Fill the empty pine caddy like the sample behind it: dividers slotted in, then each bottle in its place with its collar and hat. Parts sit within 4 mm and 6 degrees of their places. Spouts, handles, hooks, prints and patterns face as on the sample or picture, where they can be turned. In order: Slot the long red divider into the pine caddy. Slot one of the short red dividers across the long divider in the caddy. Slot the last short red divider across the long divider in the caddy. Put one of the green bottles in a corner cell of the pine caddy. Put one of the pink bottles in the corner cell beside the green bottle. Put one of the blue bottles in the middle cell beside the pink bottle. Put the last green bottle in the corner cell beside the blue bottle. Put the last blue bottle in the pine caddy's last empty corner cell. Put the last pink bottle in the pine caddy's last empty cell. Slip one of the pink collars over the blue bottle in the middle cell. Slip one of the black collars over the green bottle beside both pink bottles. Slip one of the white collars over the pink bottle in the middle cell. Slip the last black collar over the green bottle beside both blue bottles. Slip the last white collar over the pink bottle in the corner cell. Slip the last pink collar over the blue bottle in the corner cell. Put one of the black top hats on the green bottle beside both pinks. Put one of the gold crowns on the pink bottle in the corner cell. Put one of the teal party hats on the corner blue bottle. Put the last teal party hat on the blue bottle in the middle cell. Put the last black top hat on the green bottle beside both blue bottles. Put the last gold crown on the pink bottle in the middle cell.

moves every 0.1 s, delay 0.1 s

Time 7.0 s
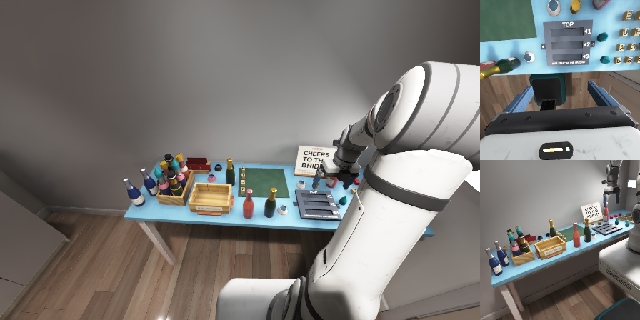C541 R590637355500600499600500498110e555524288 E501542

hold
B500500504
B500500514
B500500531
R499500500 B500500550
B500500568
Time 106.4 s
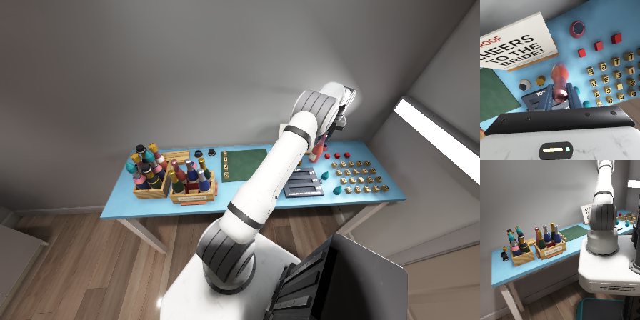C548 R606648410499600499597501477026e548564342 E443549

R479459490501492500500
R466470483501491500500
R453480476500489500500
R446483473499488500500
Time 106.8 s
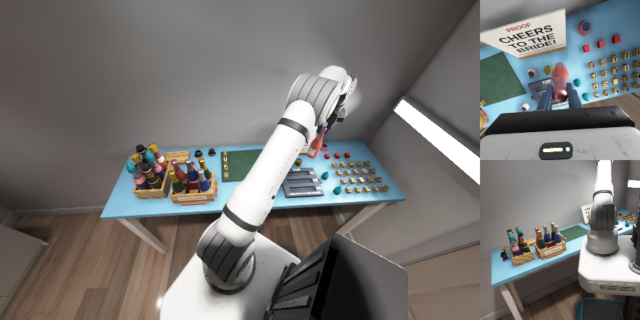C548 R594635404499600500599501489026e539549334 E443549

R443486471499487500500
R443486470500487500500
R443487471500486500500
R443486471500485500500
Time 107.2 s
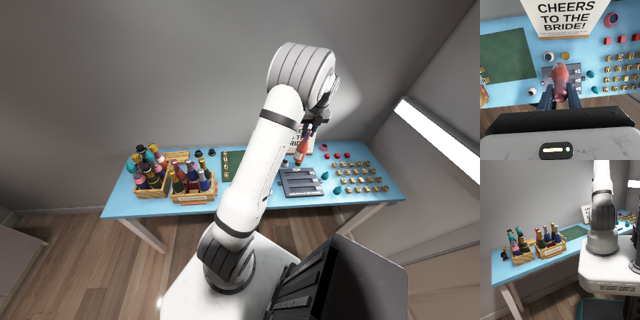C548 R572631393500600500600500508026e524533322 E443549

R443487471499484501500
R444487471499484501500
R443488471499483500500
R443488471500483500500
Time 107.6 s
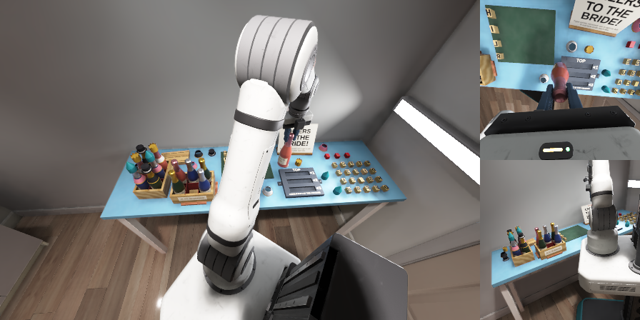C548 R549626381500600499595500530026e511523309 E443549

R443488471500483500500
R443489472500483501500
R443490472500482500500
R443490471500482500500
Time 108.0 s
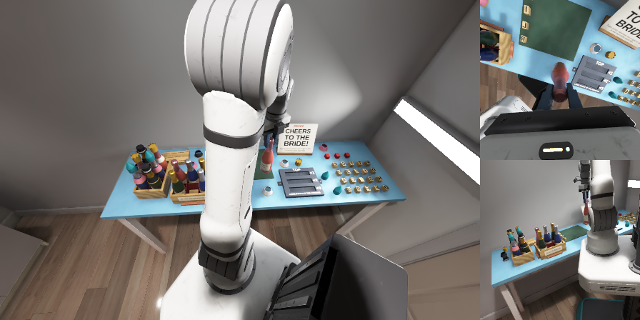C548 R526623370500600500585500552026e499517293 E443549

R443490471500482500500
R443490472500483501500
R443491472500483500500
R443491472500483500500
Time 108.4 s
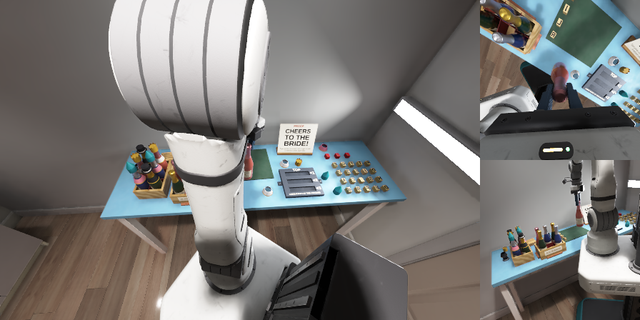C548 R503620358500600500571500571026e494516277 E443549

R442491471499483500500
R442491472499484501500
R442492473500485501500
R441494475500485500500
